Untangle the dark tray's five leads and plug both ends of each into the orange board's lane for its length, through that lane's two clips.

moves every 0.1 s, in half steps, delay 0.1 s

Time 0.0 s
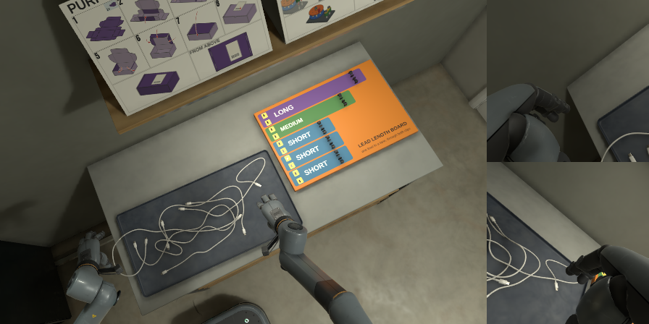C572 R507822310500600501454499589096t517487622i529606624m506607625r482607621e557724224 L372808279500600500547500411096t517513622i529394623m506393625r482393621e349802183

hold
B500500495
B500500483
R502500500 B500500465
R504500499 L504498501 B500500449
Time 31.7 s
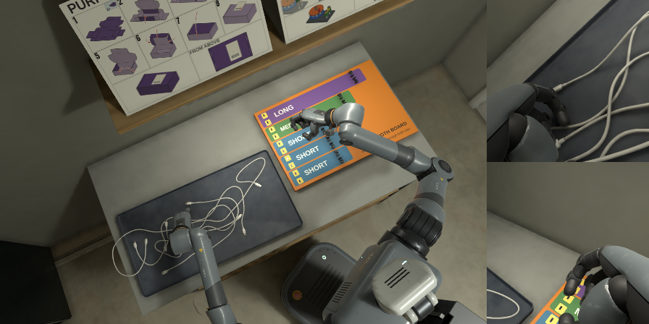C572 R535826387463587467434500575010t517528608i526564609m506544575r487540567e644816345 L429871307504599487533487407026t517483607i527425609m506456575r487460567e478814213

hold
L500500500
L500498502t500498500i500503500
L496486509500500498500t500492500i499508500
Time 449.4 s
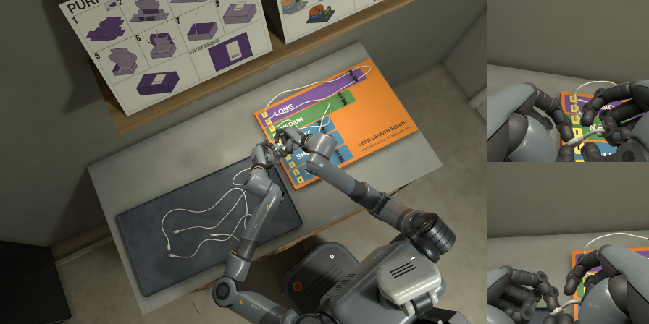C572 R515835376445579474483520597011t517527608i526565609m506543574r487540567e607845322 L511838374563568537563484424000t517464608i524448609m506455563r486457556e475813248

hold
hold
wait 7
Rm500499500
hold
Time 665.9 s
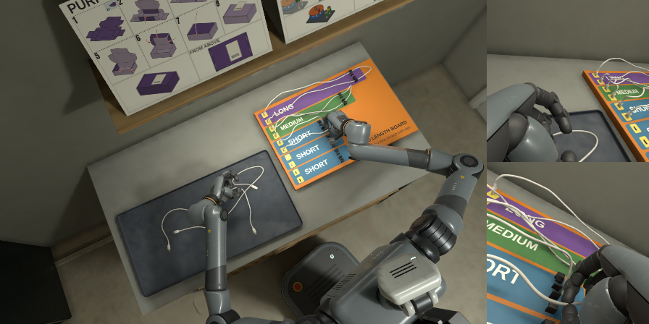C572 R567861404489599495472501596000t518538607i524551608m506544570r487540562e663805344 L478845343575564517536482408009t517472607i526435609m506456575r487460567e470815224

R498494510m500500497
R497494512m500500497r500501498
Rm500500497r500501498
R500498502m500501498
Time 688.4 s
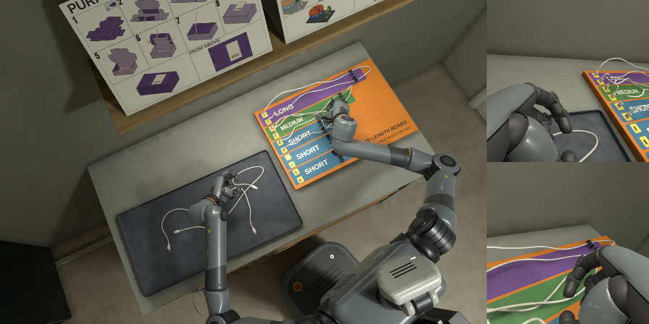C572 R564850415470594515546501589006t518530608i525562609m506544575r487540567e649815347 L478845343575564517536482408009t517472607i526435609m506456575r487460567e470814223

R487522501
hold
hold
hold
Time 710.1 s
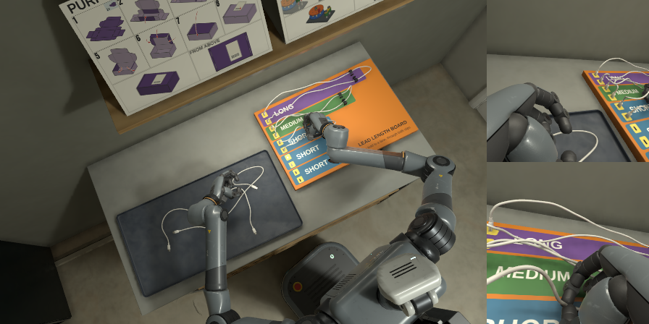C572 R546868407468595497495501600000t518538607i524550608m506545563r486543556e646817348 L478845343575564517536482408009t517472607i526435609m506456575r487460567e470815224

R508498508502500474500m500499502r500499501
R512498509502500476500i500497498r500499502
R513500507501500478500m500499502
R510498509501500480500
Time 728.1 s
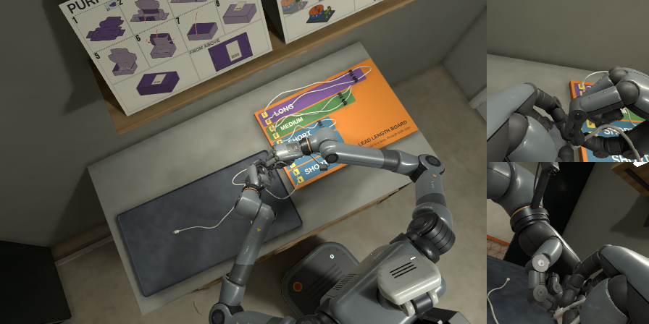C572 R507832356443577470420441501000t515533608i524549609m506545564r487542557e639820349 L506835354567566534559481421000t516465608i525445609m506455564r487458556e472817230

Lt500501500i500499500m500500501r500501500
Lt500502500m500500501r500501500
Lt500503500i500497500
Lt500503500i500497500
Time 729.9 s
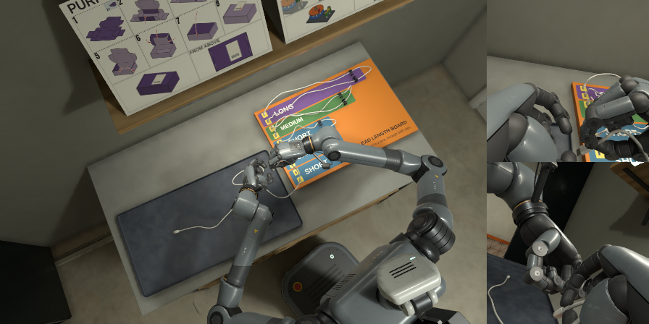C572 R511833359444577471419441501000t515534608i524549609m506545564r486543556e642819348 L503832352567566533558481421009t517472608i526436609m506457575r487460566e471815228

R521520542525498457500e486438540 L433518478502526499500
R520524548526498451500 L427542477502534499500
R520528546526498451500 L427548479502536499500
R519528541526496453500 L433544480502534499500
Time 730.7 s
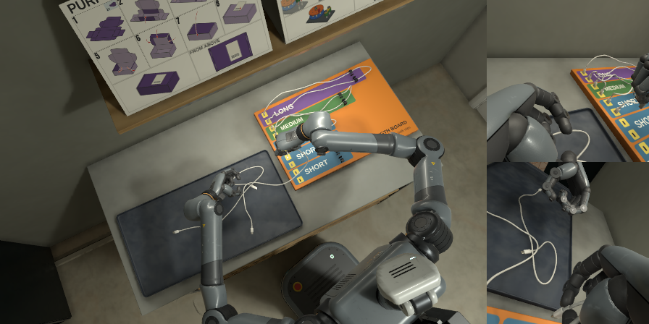C572 R522845376498600498401498487000t515534608i524549609m506545564r486543556e633803359 L478843343577564508524483404009t517472608i526436609m506457575r487460566e468811228

R509546506
R507546504 L502500500
R504544501
R502536500
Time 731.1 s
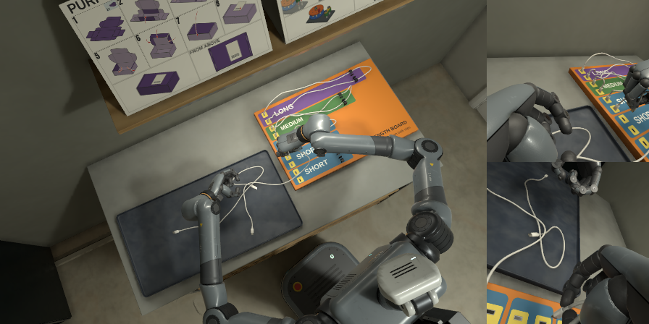C572 R524854377500600499401500487000t515534608i524549609m506545564r486543556e633806358 L478843342577564506522483404009t517472608i526436609m506457575r487460566e469811229

R502520500
R502506500
hold
hold
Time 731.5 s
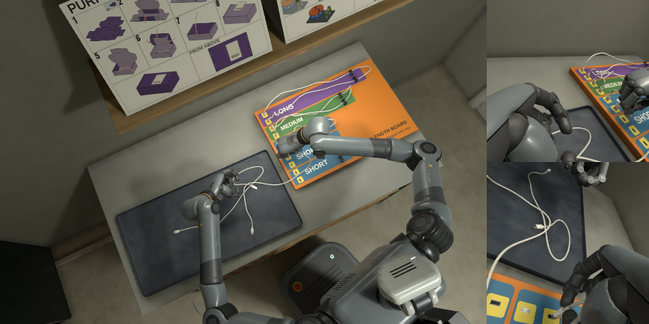C572 R525860378500600499401500487000t515534608i524549609m506545564r486543556e633808357 L478843342577564506522483404009t517472608i526436609m506457575r487460566e469811229

hold
hold
hold
R499498498
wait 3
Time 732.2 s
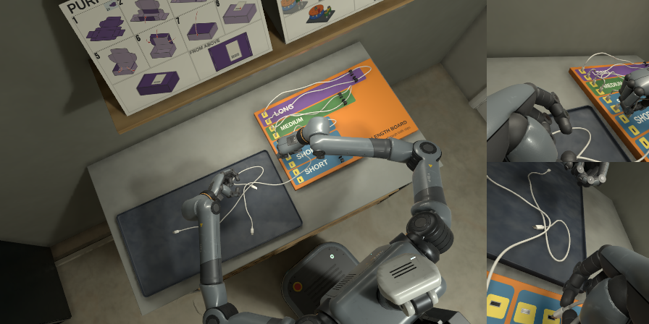C572 R524860377500600499401500487000t515534608i524549609m506545564r486543556e633808357 L478843342577564506522483404009t517472608i526436609m506457575r487460566e469811229

R500502500501496506500
R500506500499494512500
R500508500499494512500
R500506502500496510500
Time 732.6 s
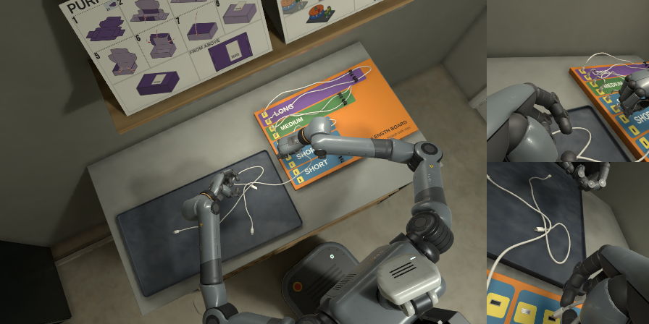C572 R524861377495600499401494485000t515534608i524549609m506545564r486543556e634809356 L477843342577564506522483404009t517472608i526436609m506457575r487460566e469811229

R498508500
R498510500
R500508500500498500500
R500508500
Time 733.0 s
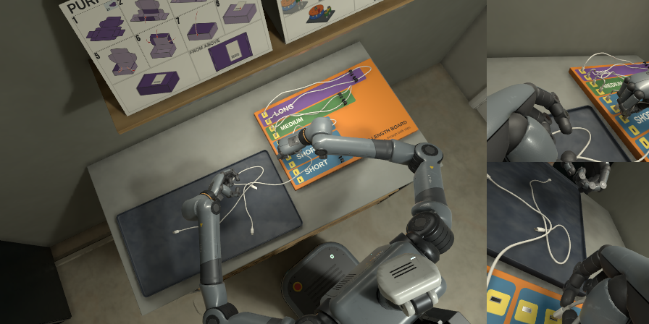C572 R524863378491600499402491483000t515534608i524549609m506545564r486543556e635810355 L478843342577564506522483404009t517472608i526436609m506457575r487460566e469811229

hold
R500504502
R500504498
R501504494
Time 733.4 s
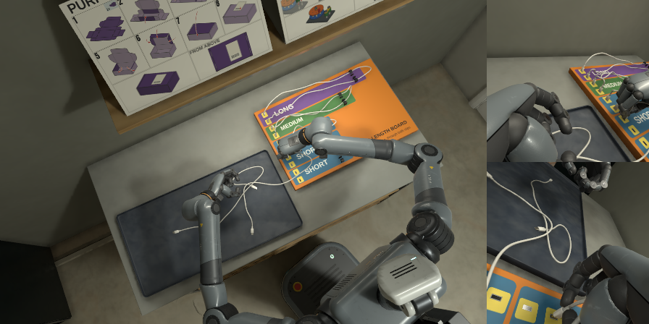C572 R524863378491600499402491482000t515534608i524549609m506545563r486543556e635810355 L478843342577564506522483404009t517472608i526436609m506457575r487460566e469811229

R501506496
R500506500
hold
hold
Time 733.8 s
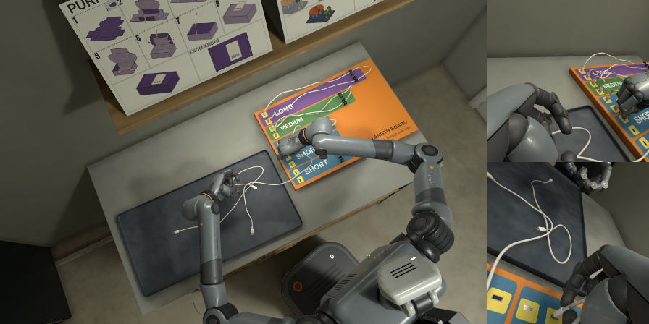C572 R524863378491600499402491482000t515534608i524549609m506545563r486543556e635810355 L478843342577564506522483404009t517472608i526436609m506457575r487460566e469811229

R500510500t506520489i499482485
R502514499t506521489
R502518499i499481484
R504520499
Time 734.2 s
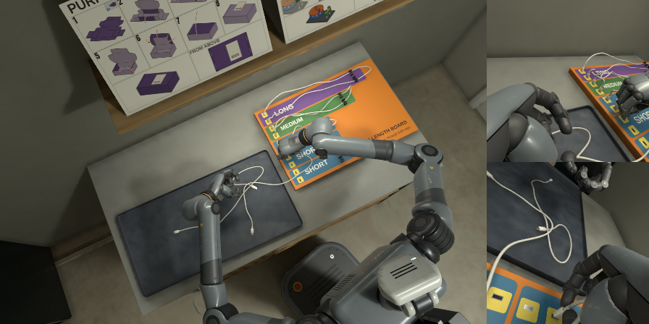C572 R524864378491600499402491482000t515534608i524549609m506545563r486543556e635810355 L478843342577564506522483404009t517472608i526436609m506457575r487460566e469811229

hold
hold
hold
hold
R500506498i499482485
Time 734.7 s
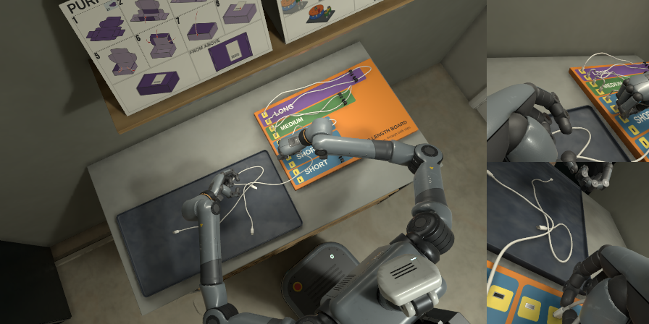C572 R524864378491600499402491482000t515534608i524549609m506545563r486543556e635811355 L478843342577564506522483404009t517472608i526436609m506457575r487460566e469811229

R498500500t505520490i499483486
Rt504513493i499491491m500499502r500499502
Rt503500498i501507498m500500506r500499505
R500498498t502490501i502519500m500498508r500497508
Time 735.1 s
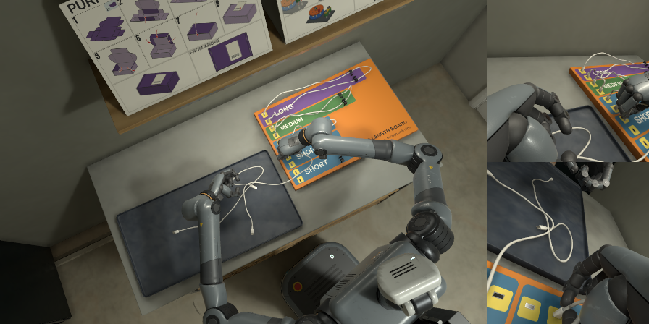C572 R524864378491600499402491482000t515534608i524549609m506545564r486543556e635811355 L478843342577564506522483404009t517472608i526436609m506457575r487460566e469811229

Rt502487501i502521500m500499508r500499506
Rt501487502m500500506r500499507
R500502500t500495499i500506500r500500507
Rr500500507
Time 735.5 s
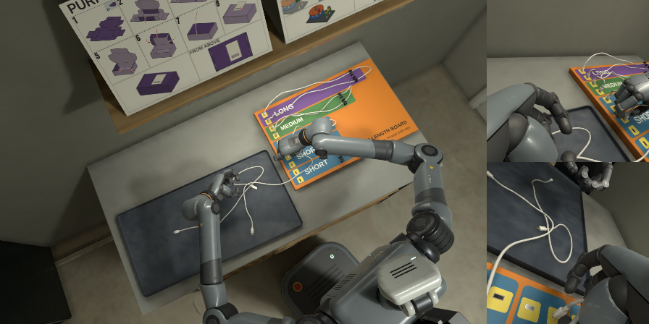C572 R524864377491600499402491482017t517523608i526570609m506543573r487541564e635811355 L478843342577564506522483404009t517472608i526436609m506457575r487460566e469811229

Rt500501499m500500501
Ri500499500
hold
hold
R498484510 L503502486492486506500
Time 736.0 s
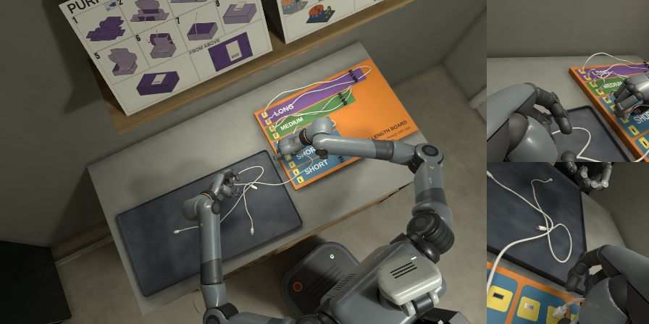C572 R524864378491600499402491483018t517522607i526570609m506544575r487540568e635811355 L478843342577564506522483404009t517472608i526436609m506457575r487460566e469811229

R497462520r500500502 L507504469485472513500
R497438520 L513504454480464516500
R500422516500502500500t500502500i500498500r500500498 L519504447479456520500
R504422517498506501500r500500497e505462514 L521504445476452521500
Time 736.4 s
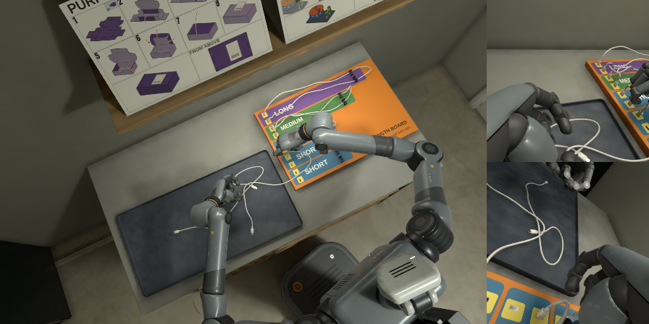C572 R524856381491600499402491482018t517522607i526570609m506544575r487540570e634808357 L478844337569571512540476411009t517472608i526436609m506457575r487460566e466807218

R510432519491516502500t501507499i500493498m500500498r500500497e512466509 L521504447475452521500
R514450518481532502500t500501500i500499500m500500499 L518504449475452521500
R517466514472546504500t500506498i499494498m500500498r500500498 L518506449475452521500
R522472513468552505500t499499500i500502501m500500501r500500499 L518506449474450523500
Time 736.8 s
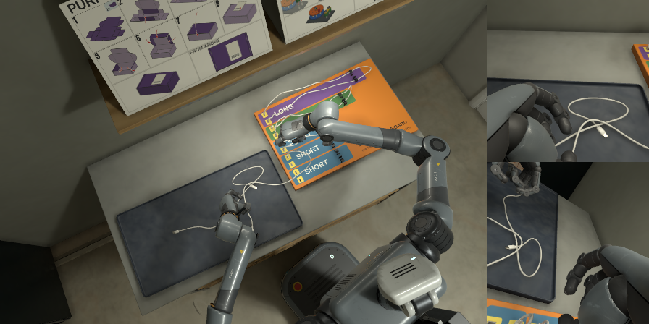C572 R525841384489599493401489496011t518527607i526565608m506544574r487540567e637801358 L482846325550584521573472437009t517472608i526436609m506457575r487460566e466802208

R525472514468554505500t500501500i500498500 L516506448474450523500
R527476517470554505500t500497501i500503501r500500501 L518506451474452523500
R525476514470554505500i500502501 L518506451474452523500
R525476514468554505500 L515508452474450523500
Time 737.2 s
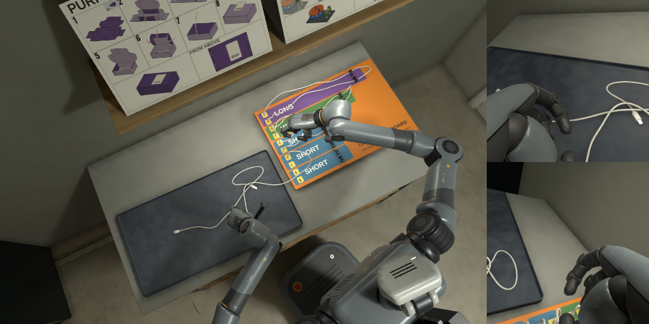C572 R530835387479595476408489538011t517527607i526565608m506544575r487540566e646799356 L485847314527594519594478473009t517472608i526436609m506457575r487460566e466805211

R524478512470550503500 L516510457472452522500e505520567
R519484509477540503500 L516512467475458521500e485462579
R513488507485528503500 L512514476477462517500e471400588
R507492504491516502500 L504526476483470512500e478410565
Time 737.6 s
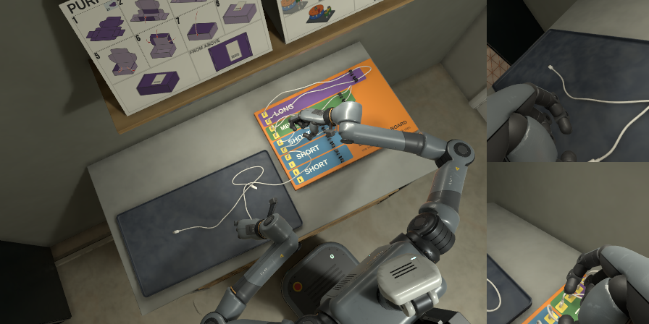C572 R535830389465588467429498570013t517526607i526567609m506544575r487540567e653797353 L489849304507599509599492510009t517472608i526436609m506457575r487460566e466805224

L500542475488484505500e494468525
L500550482e503508505
R499498498500500500500 L500548490498500500500e504518499
L500534498e503512503
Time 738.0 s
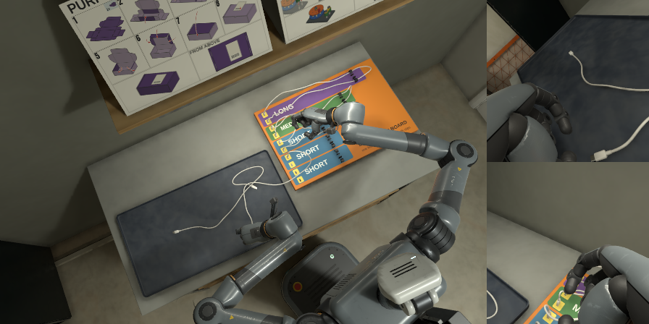C572 R536829390462586466434500575013t517526607i526567609m506544575r487540567e654796353 L489856300500600501597500524009t517472608i526436609m506457575r487460566e463795232

hold
L501502502
hold
hold
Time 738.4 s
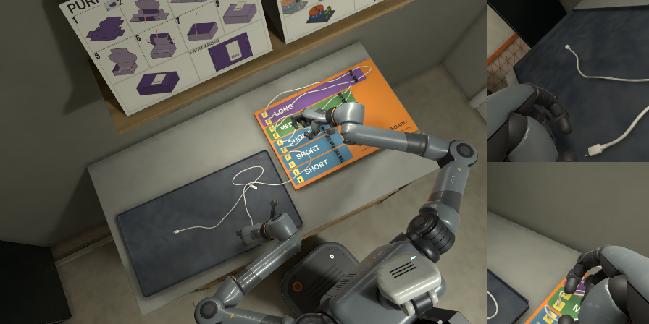C572 R536829390462586466434500575013t517526607i526567609m506544575r487540567e654796353 L489862299500600501597500524009t517472608i526436609m506457575r487460566e464796232

L498510501t500499500
L496528509500502500500
L497534512
L498532508
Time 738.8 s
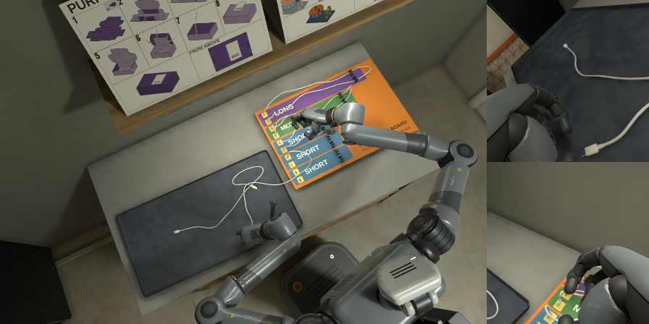C572 R536829390462586466434500575013t517526607i526567609m506544575r487540567e654796353 L489865300500600501597500523009t517471608i526436609m506457575r487460566e464798233

L500528502
L500522500502500500500
L500516500
hold
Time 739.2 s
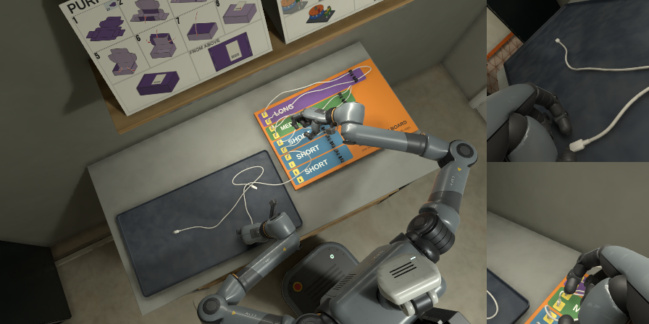C572 R536829390462586466434500575013t517526607i526567609m506544575r487540567e654796353 L489871301500600501597500523008t517471608i526436609m506457575r487460566e465801234

hold
hold
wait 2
Lt500496500i499505500
hold
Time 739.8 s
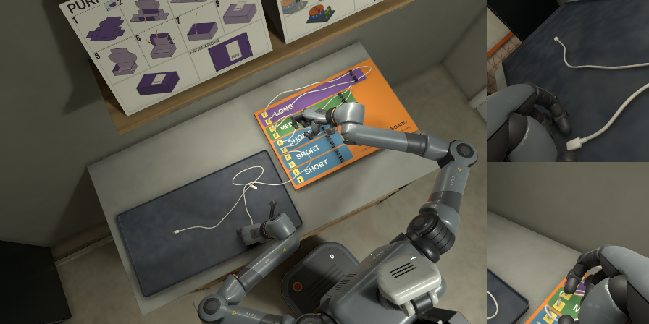C572 R536829390462586466434500575013t517526607i526567609m506544575r487540567e654796353 L489872301500600501597500523008t517471608i526436609m506457575r487460566e465801234

hold
Li499505500
Lt500498500i499505500
Lt500498500i499505500
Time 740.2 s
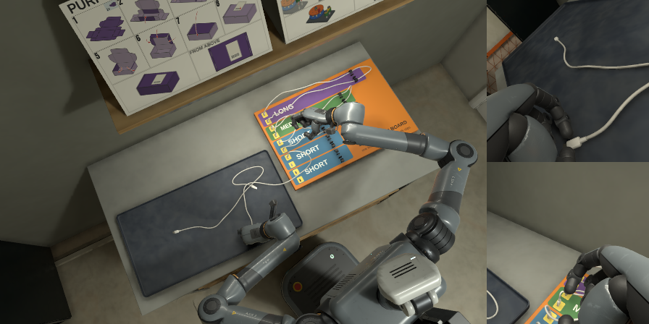C572 R536829390462586466434500575013t517526607i526567609m506544575r487540567e654796353 L489872301500600501597500523001t517467608i525442609m506457575r487460566e465801234

Lt500497500
L500502500t501498498i500502498m500500499
Lt501497498i500503497m500500498r500499499
Lt501496498i500505497m500500497r500499498
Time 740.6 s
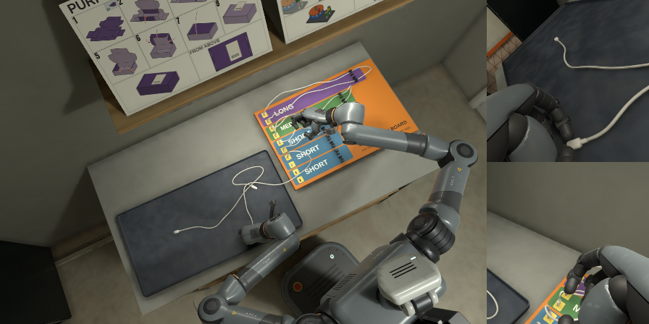C572 R536829390462586466434500575013t517526607i526567609m506544575r487540567e654796353 L489872301500600501597500523000t517466608i525445609m506457575r487460566e465801234

L500500500m500500497r500500497
Lt501495499i500506498m500500497r500500497
Lt501494498m500500497r500500497
Li499507497
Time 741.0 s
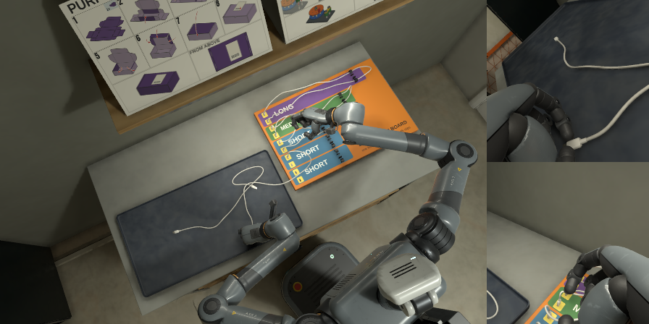C572 R536829390462586466434500575013t517526607i526567609m506544575r487540567e654796353 L489872301500600501597500523000t517466607i525445609m506456571r487460563e465801234

Lt501493497i499507496m500500498r500499498
hold
Lt501492496i499508495m500499498r500499498
hold
Lt502490496i499510494m500499498r500500498
hold
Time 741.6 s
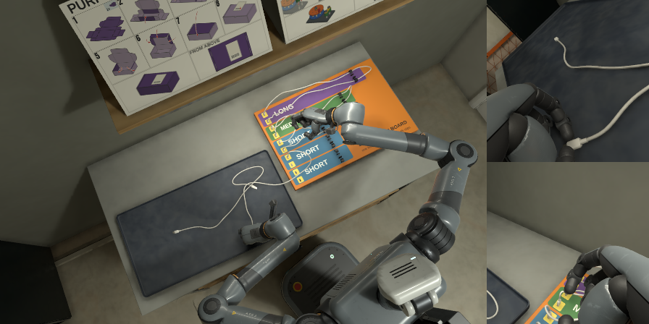C572 R536829390462586466434500575013t517526607i526567609m506544575r487540567e654796353 L489872301500600501597500523000t517466607i525445609m506456567r487458560e465801234

hold
L500478500t502489495i499511493m500500498r500499499
L500454500
L499440504t502488494i499512492m500500498r500499498
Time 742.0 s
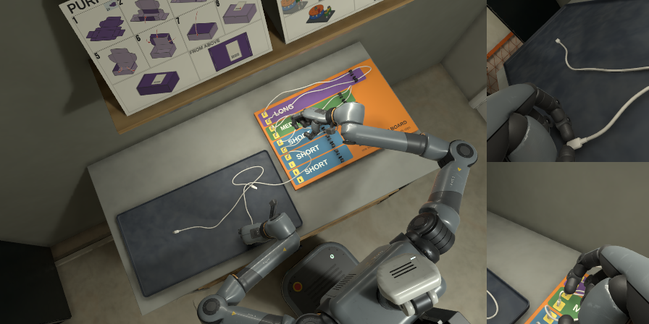C572 R536829390462586466434500575013t517526607i526567609m506544575r487540567e654796353 L489868301500600501597500523000t517466608i525445610m506455565r487458558e465801233

L498436508502504499500
L498428518510516494500e486456480
R497498497502498500500 L494418525519526488500e483442459
R483494484506490508500 L492408535526534484500e485440441
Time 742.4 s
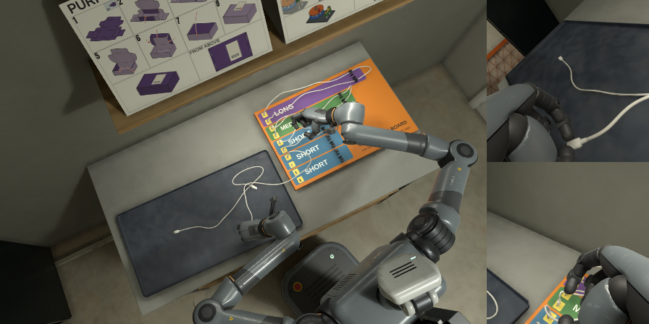C572 R536829390462586466434500575013t517526607i526567609m506544575r487540567e654796353 L488853304504600507599495515000t517466608i525445610m506455564r486457556e463794231

R465486467513480515500 L492402541529538480500e491442434
R449480455522470522500 L493404548532540479500e497448434
R439476446525462524500 L496414552534542479500e500454440
R433474443527458527500 L500432560534544479500
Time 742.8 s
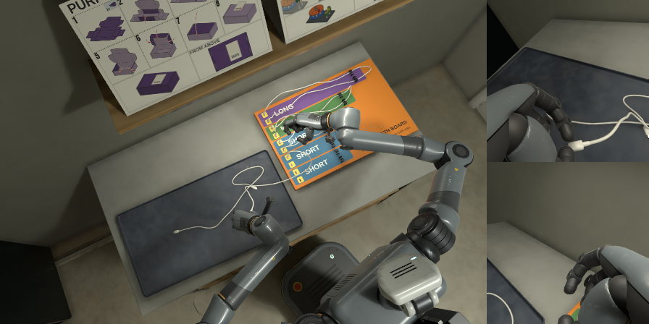C572 R529826384458585469425486564013t517526607i526567609m506544575r487540567e652799353 L488835313520595523598482488000t516466608i525445609m506455564r486457556e461781218

R431474443526458529500 L505450567534544479500
R431474443528460529500 L510474572534544477500
R433476443528460529500 L515492575534544477500
R435476444527460527500 L516506578534542477500
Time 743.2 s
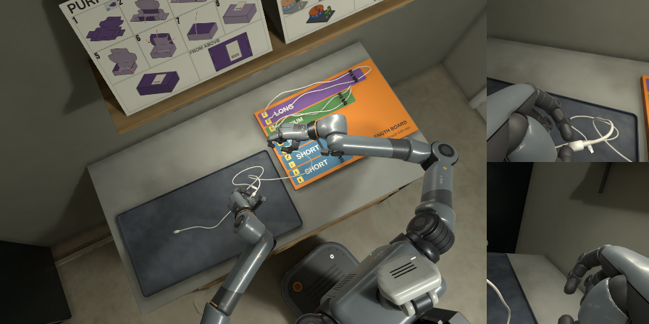C572 R511820370449582473415456528013t517525607i526567609m506544575r487540567e644805355 L490823329547581534581475447000t516466608i525445609m506455564r486457556e461778212

R440478449523462526500 L517514576532540479500
R452482460520470521500 L514514561526530484500
R466486471515480516500 L510510544519520488500
R485492484508488508500 L507508522510510494500
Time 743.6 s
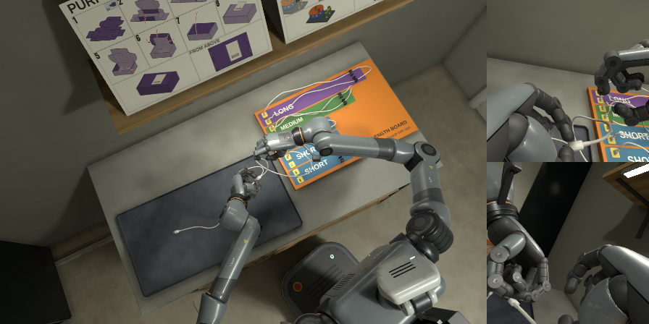C572 R499816360442577472420439499013t517525607i526567609m506544575r487540567e632810356 L494824344566566535561480423000t516466608i525445609m506455564r486457556e461786217

R497496495
hold
hold
hold
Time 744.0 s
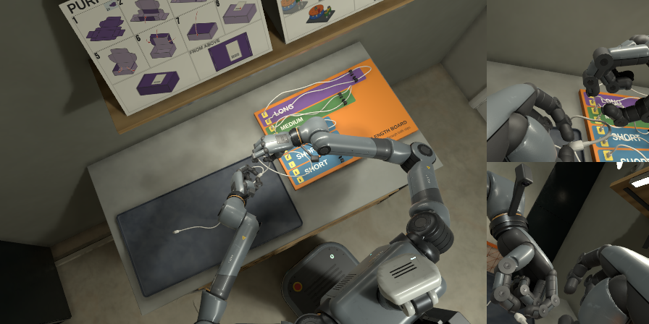C572 R497815358441576472422438494013t517525607i526567609m506544575r487540567e629811356 L495824346568565535558481421000t516466608i525445609m506455564r486457556e461788219

hold
R502502500
L502502499
hold
hold
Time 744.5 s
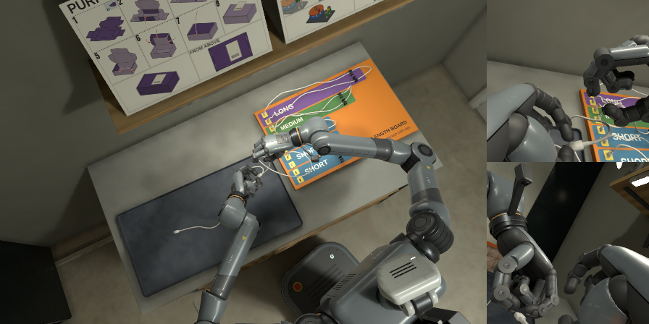C572 R498815359441576472422438495013t517525607i526567609m506544575r487540567e629811356 L495825346568565535558481421000t516466608i525445609m506455564r486457556e461788219

hold
R501500513492500508500t500501500i500499499
R503500523483500519500t500504499i500496498m500500499r500500498 L500498500500502500500
R502502533478498526500t500501500i500499500m500500501r500500499
R503502540472498530500t500504499i500496499m500500498r500500498
